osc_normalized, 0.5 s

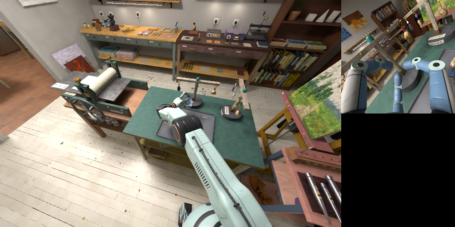R 709 244 166, 77 -64 -3, -27 -27 -92, 25, tips 0 -20 132, 18 10 132, -18 10 132. Base. Camera 43 229 767, 62 16 -77, 24 -97 0

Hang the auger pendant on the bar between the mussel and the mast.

[-0.080, -0.173, -0.104, 0.463, -0.149, -0.301, 0.65, 0.000, 0.000, 0.000, 0.000, 0.000, 0.000, 0.000, 0.000, 0.000, 0.000, 0.000, 0.000]
